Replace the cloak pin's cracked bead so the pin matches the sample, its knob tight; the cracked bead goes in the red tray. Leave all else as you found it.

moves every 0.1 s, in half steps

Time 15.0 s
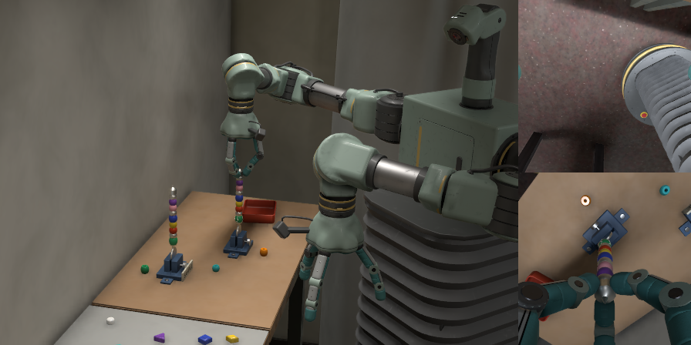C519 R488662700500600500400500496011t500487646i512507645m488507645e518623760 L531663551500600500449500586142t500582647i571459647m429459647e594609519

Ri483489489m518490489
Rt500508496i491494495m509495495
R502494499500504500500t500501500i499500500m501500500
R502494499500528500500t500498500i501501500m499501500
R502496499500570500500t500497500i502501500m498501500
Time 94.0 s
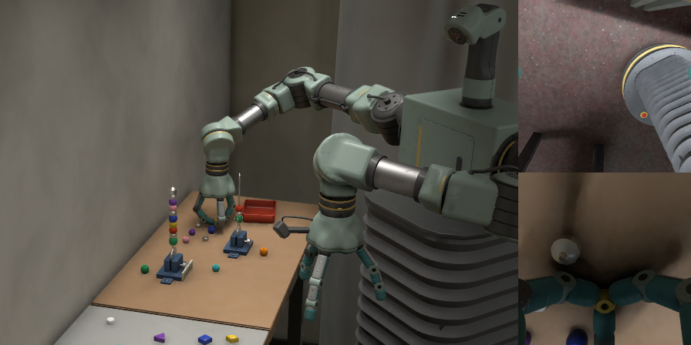C519 R473714735500600500597500476011t500487631i512506632m488507632e528626768 L531663551500600500449500586142t500582647i571459647m429459647e594609519

hold
R504496498501498502500t500503498i493497496m507497496
R504496498500496500500t500501500i499500500m501500500
R502496499500498500500t500499500i501501500m499501500
R502494499500500500500t500497500i502501500m498501500
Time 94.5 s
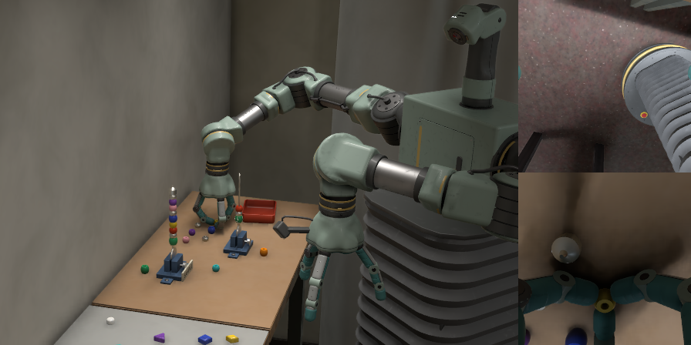C519 R473714735500600500597500477013t500486632i513507633m487507633e528626768 L531663551500600500449500586142t500582647i571459647m429459647e594609519

R502482499t500496499i503502499m497502499
R502462499t500493500i505503499m494503499
R503432501500502500500t500495501i505503500m495503500
R504410500
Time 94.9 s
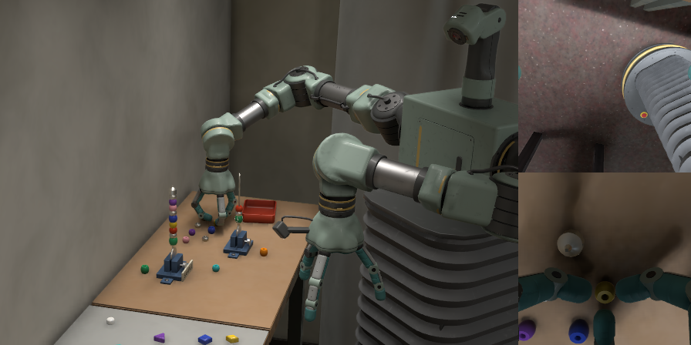C519 R472711735500600500597500477023t500480632i517509632m483509632e529625769 L531663551500600500449500586142t500582647i571459647m429459647e594609519

R504408500
R504424500
R502450499
hold
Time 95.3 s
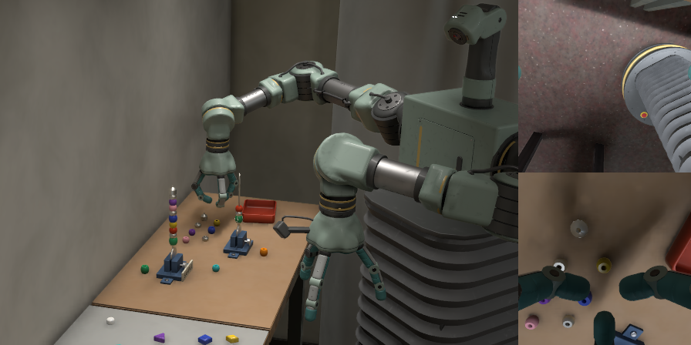C519 R473698735500600500597500476027t500478633i519510632m481511632e532622771 L531663551500600500449500586142t500582647i571459647m429459647e594609519

hold
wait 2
Ri500501501
Rt500493506i506504506m494504506
Rt500478513i522513515m478513515
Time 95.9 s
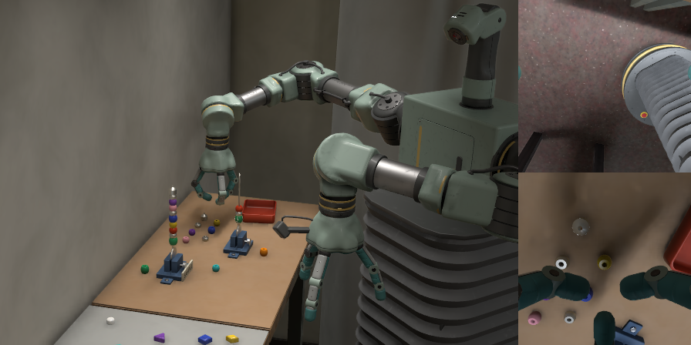C519 R473697735500600500597500476030t500477634i520511634m480511634e532622771 L531663551500600500449500586142t500582647i571459647m429459647e594609519

Rt500456515i537522515m463522515
Rt500454509i543525508m456525508
Rt500466502i529517501m470517501
Rt500480497i518510497m482510497
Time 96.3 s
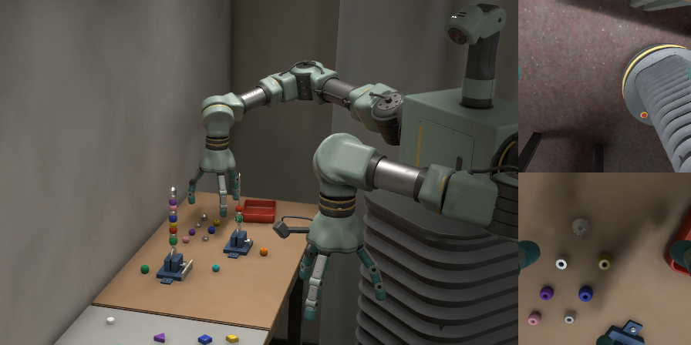C519 R473697735500600500597500476130t500428649i564537649m436537649e532622770 L531663551500600500449500586142t500582647i571459647m429459647e594609519

Rt500490498m493504498
hold
hold
hold
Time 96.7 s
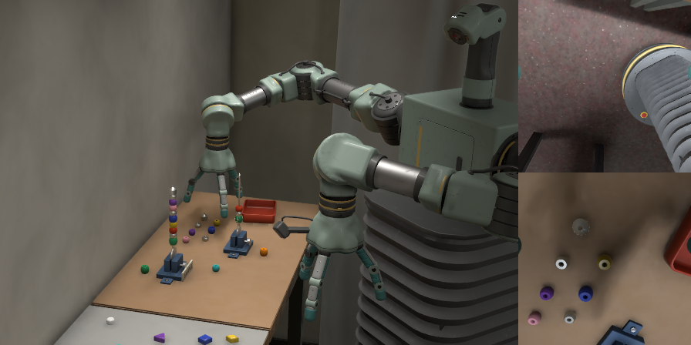C519 R473697735500600500597500476142t500418647i571540646m429541647e532622770 L531663551500600500449500586142t500582647i571459647m429459647e594609519

R503482501t500512500i492496500m507496500
R504466500t500513500i489494500m510494500
R504448498i490494500m510494500
R504440495t500507499i490495499m509495499
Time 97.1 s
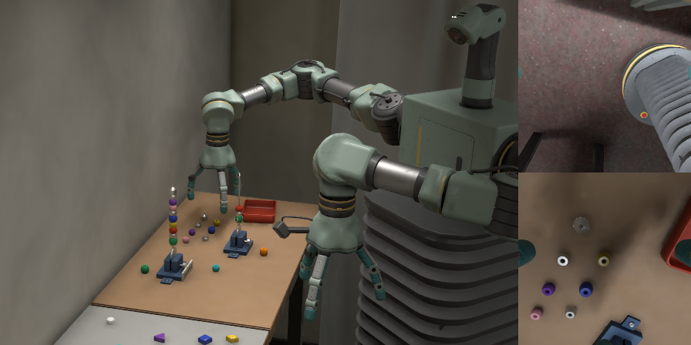C519 R473693735500600500597500476124t500430647i561535647m438535647e533622771 L531663551500600500449500586142t500582647i571459647m429459647e594609519

R506436494t500506500i490494500m509495500
R507434492t500505500i490494500m510495500
R508434489t500506500i489494500m510494500
R510436485t500507500i489494500m510494500
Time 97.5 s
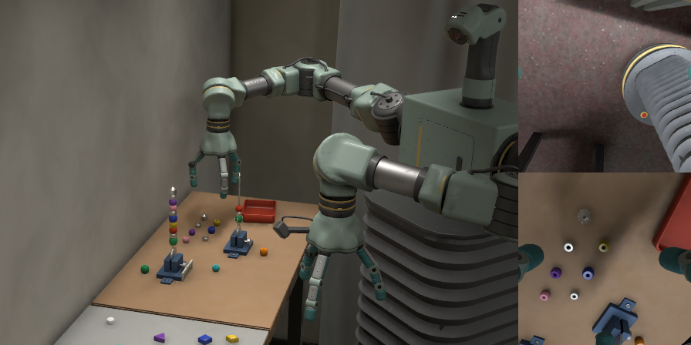C519 R473683734500600500597500476102t500437647i549528647m450529647e533620771 L531663551500600500449500586142t500582647i571459647m429459647e594609519

R510438481t500508500i489494500m510494500
R513440477t500508500i489494500m510494500
R513440474t500508500i490494500m510494500
R515442474t500508500i490494500m510494500
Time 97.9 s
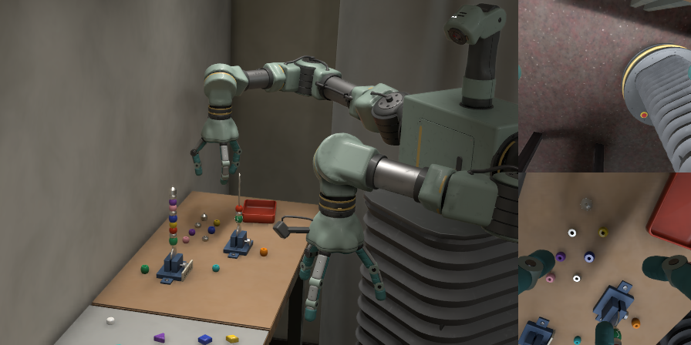C519 R474675731500600500597500476080t500446647i538522647m460523647e533620771 L531663551500600500449500586142t500582647i571459647m429459647e594609519

R516442471t500508500i490494500m511494500
R517444468t500511500i490494500m511494500
R518446465t500512500i490494500m511494500
R518448463t500512500i491495500m511494500
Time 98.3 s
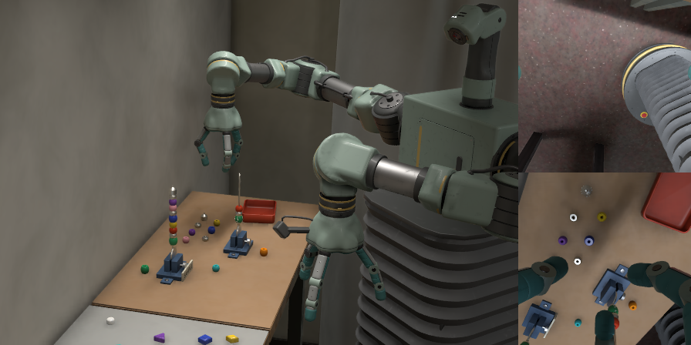C519 R476666726500600500597500476051t500459647i525514647m473515647e531621770 L531663551500600500449500586142t500582647i571459647m429459647e594609519

R520450462t500512500i496497500m505497500
R521452459t500512500i497498500m504497500
R522456456t500507500
R523460454t500505498i491495497m510494497
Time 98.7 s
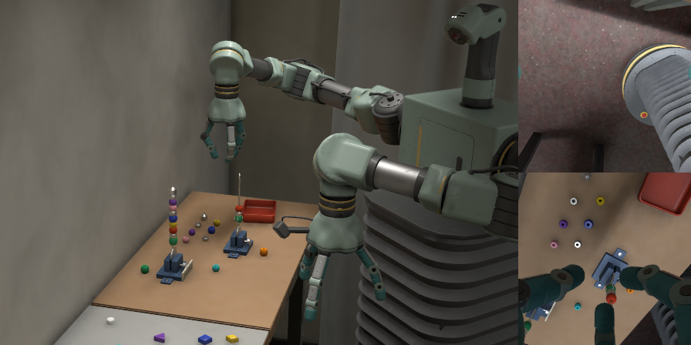C519 R479659720500600500597500476032t500473647i520511647m480511647e526622767 L531663551500600500449500586142t500582647i571459647m429459647e594609519

R525466450t500503500i499500500m501500500
R527472449t500506498i494497497m506497497
R528480446t500512496i488493493m512493493
R528484444t500500501i501501500m499501500e467502473 Le498502501
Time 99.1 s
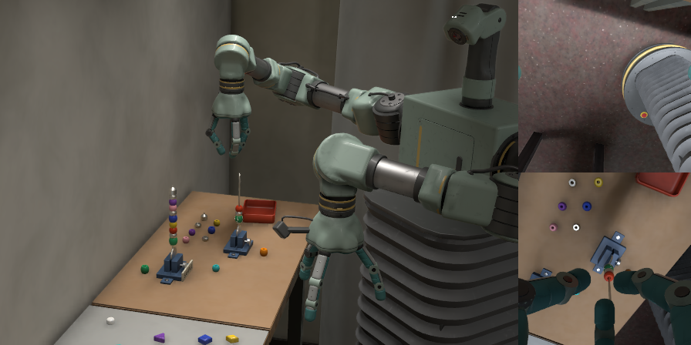C519 R483654712500600500597500476016t500480645i513507644m487507644e521625763 L531663551500600500449500586142t500582647i571459647m429459647e594609519

R528490444t500498502i506504503m494504503e469500472
R528498444e470500471
R525512450e476504477
R522528456e481508485
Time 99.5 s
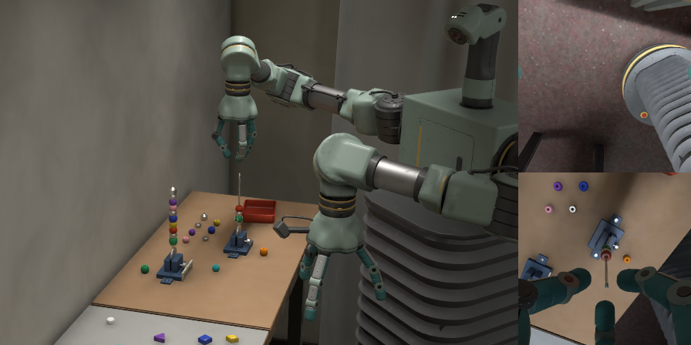C519 R486654704500600500597500476026t500478647i518511646m482511647e517625759 L531663551500600500449500586142t500582647i571459647m429459647e594609519

R516540471e492508493
R511550483i501500500
R507556492
R504560498
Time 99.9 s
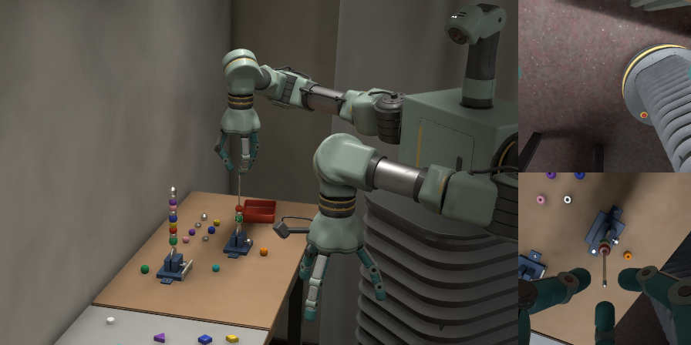C519 R488661700500600500597500476027t500478647i519511646m482511647e517626759 L531663551500600500449500586142t500582647i571459647m429459647e594609519

R502560499
R503560501
R504560498
R504560500
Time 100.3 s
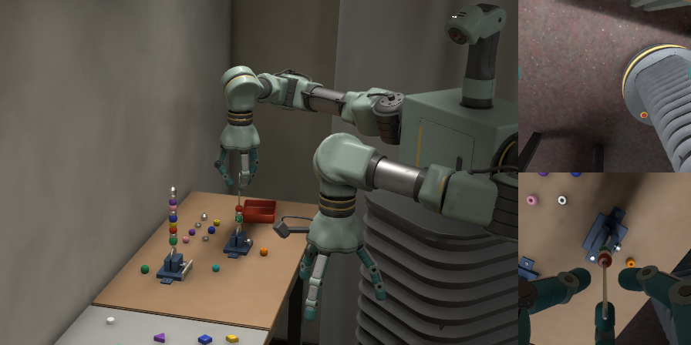C519 R488670700500600500597500476027t500478647i519511646m482511647e519628761 L531663551500600500449500586142t500582647i571459647m429459647e594609519

R504560500
R503558501
R503556501
R502548499
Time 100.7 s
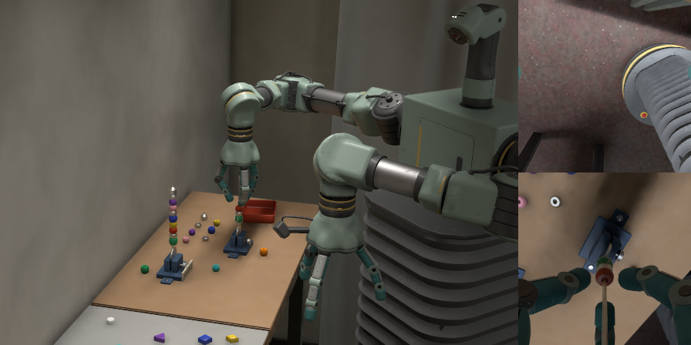C519 R488681700500600500597500476027t500478647i519511646m482511647e520629762 L531663551500600500449500586142t500582647i571459647m429459647e594609519

R502534499
hold
hold
hold
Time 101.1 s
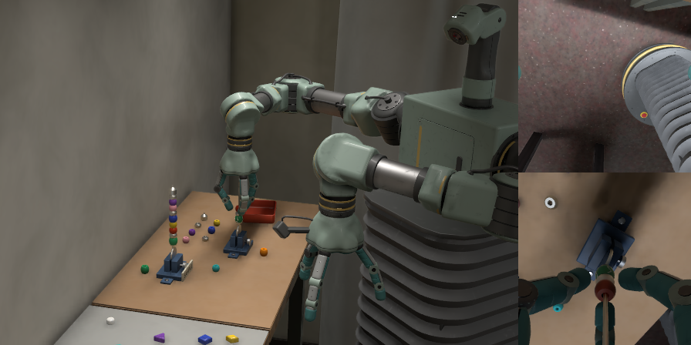C519 R488685700500600500597500476027t500478647i519511646m482511647e520630762 L531663551500600500449500586142t500582647i571459647m429459647e594609519

hold
Rt500504500i497498500m504497500
Rt500505500i496498500
Rt500505500i496498500m505497500
Rt500505500i496498500m505497500
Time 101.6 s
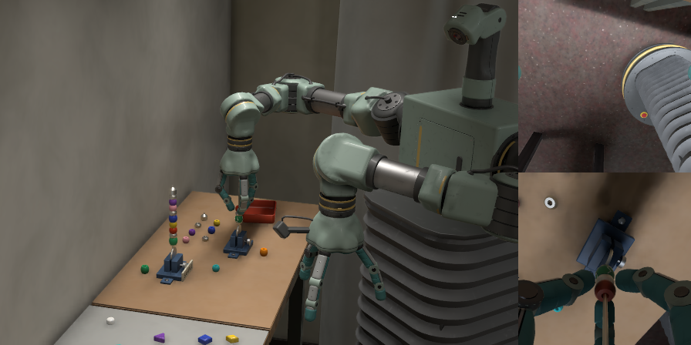C519 R488685700500600500597500476019t500482647i516509646m485509647e520630762 L531663551500600500449500586142t500582647i571459647m429459647e594609519

Rt500505500i496498500m505497500
Rt500505500i496497500m501500499
Rt500502499i498499499m503498498
Rt500504497i494496496m508495495
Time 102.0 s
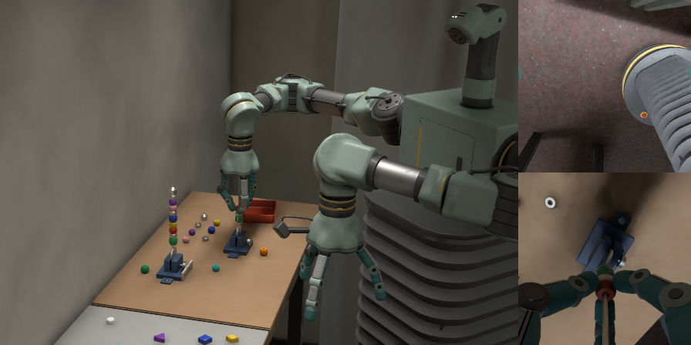C519 R488685700500600500597500476015t500486647i514508647m486508647e520630762 L531663551500600500449500586142t500582647i571459647m429459647e594609519

R504494500t500506496i492495495m510493495
R504480500m510494495
R504458500i493496497m509495496
R504426500
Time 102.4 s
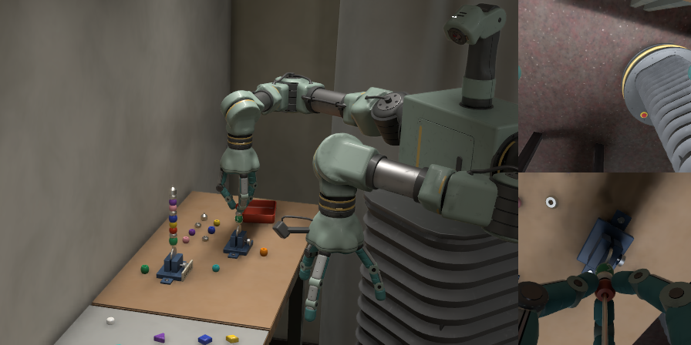C519 R488683700500600500597500476013t500486646i513508646m487507647e520629762 L531663551500600500449500586142t500582647i571459647m429459647e594609519

R504396498
R504378500
R504374500
R504388500i492496496m510495496
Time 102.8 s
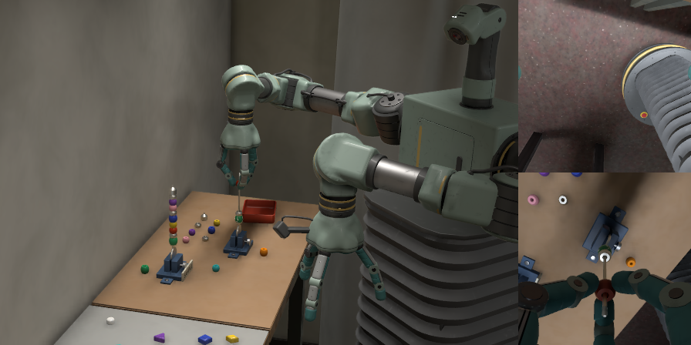C519 R488667700500600500597500476013t500486646i513508646m487507647e518627760 L531663551500600500449500586142t500582647i571459647m429459647e594609519

R504408503i493497496m509496495
R497432524
R488454554
R479474591
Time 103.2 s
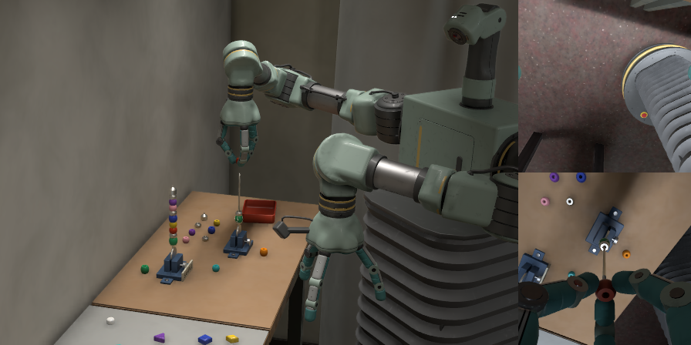C519 R487655702500600500597500476013t500486646i514508646m487507646e517624759 L531663551500600500449500586142t500582647i571459647m429459647e594609519

R474494619
R470518633501500502500
R470542633
R470566625
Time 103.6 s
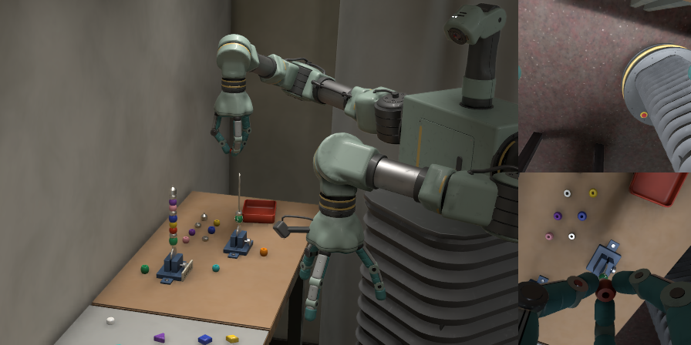C519 R482656721500600500597500476013t500486646i514508646m487507646e529622769 L531663551500600500449500586142t500582647i571459647m429459647e594609519

R472582616
R476598602i491496496m509495496e550498530
R478610589t500507497i490495495m510494495e539506522
R483624573t500508496i488495494m512493494
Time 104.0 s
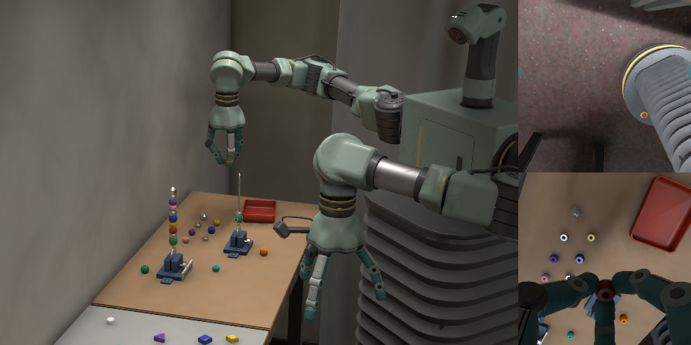C519 R478671738500600500597500476013t500486646i514508646m487507647e538620774 L531663551500600500449500586142t500582647i571459647m429459647e594609519

R487632560
R491638541
R496640527
R500630512
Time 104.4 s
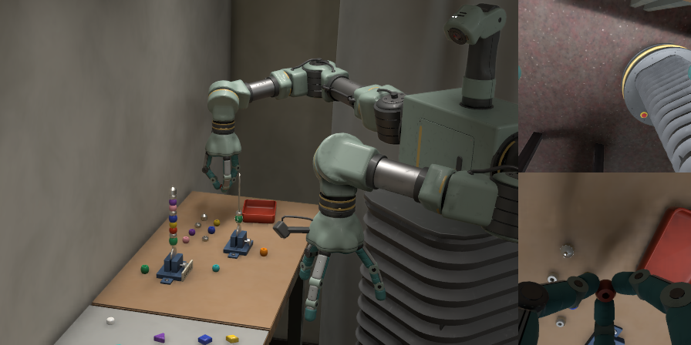C519 R476692747500600500597500476013t500486646i513508646m487507647e540622775 L531663551500600500449500586142t500582647i571459647m429459647e594609519

R501612506
R503584501
R503558501
R504532498t500506498i491495496m511495495
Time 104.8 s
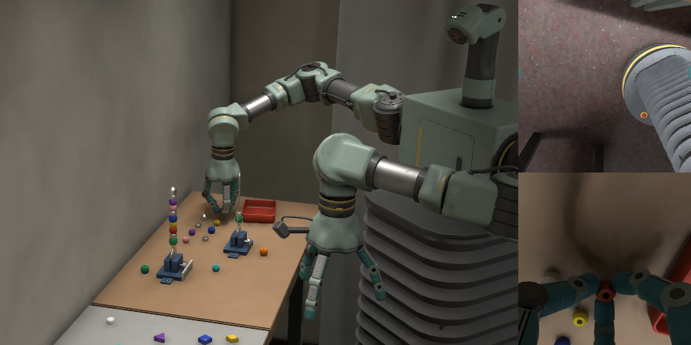C519 R476707747500600500597500476013t500486646i513508646m487507647e537624773 L531663551500600500449500586142t500582647i571459647m429459647e594609519

R502514499t500504499i492496497m509496496
Rt500505498
Ri492496496
Rt500506497i490496495m509495495
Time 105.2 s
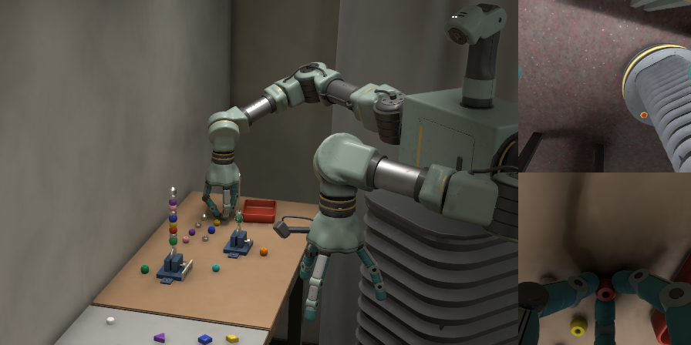C519 R476710747500600500597500476013t500486646i514508647m488507647e536624773 L532663551500600500449500586142t500582647i571459647m429459647e594609519

Rt500507496i489495494m511494494
Rt500503499i495498498m505497498
R503498501500498500500t500500501i500500501m500500501
Rt500498500i501501500m499501500
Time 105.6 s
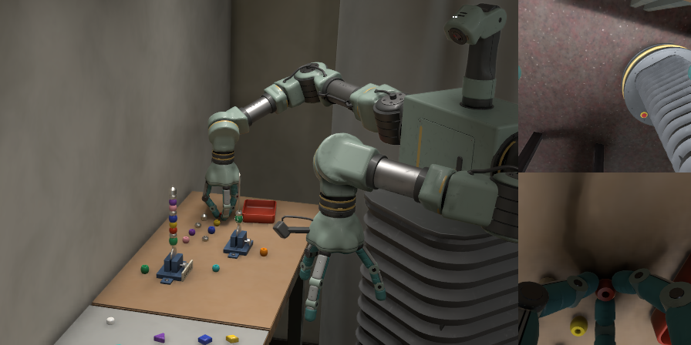C519 R476710747500600500597500476014t500485647i514508647m488508647e536624773 L531663551500600500449500586142t500582647i571459647m429459647e594609519

Rt500497500i502502500m497502500
R502490499500500500500t500496500i504502500m496502500
R502470499t500494500i506503500m494504500
R502438499499502503500t500494500i505503500m494503500
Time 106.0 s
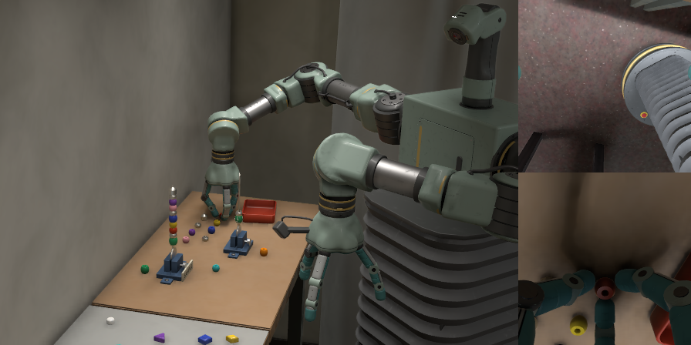C519 R476709747500600500597500477022t500481647i518510647m484510647e536624773 L531663551500600500449500586142t500582647i571459647m429459647e594609519

R504400498494502506500t500497500i502501500m497502500e532490517
R506374494490502510500m499500500e544490522
R509358488486500512500i499500500
R513356477485500515500
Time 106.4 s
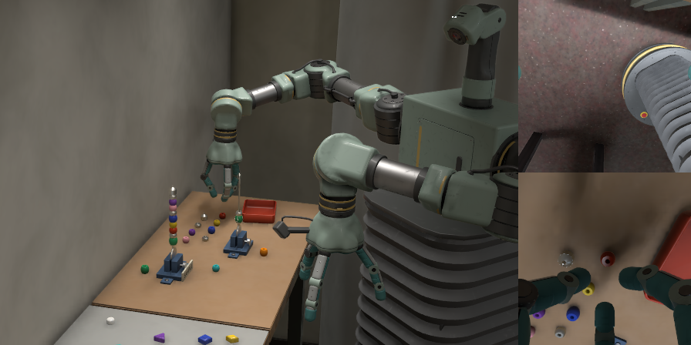C519 R475696747497600497597503476028t500478647i520511647m481511647e543622776 L531663551500600500449500586142t500582647i571459647m429459647e594609519

R516358462484500516500
R520364446484500516500
R525372429484500516500
R529382416484500516500
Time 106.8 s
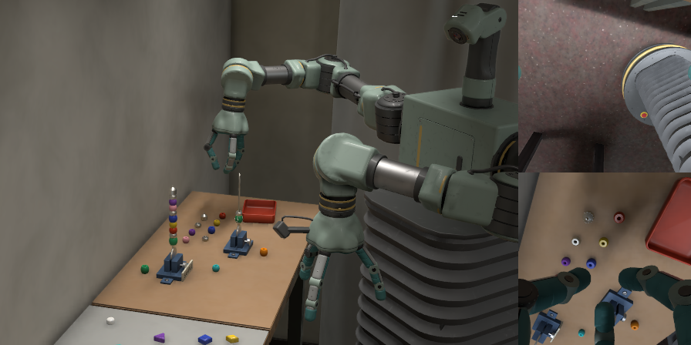C519 R478672739487598488596510475028t500478647i519511647m481511647e548620778 L531663551500600500449500586142t500582647i571459647m429459647e594609519

R532394403484500516500
R534410391483498514500e477510492
R537428380483498514500e469514489
R538450370483500514500e460516485
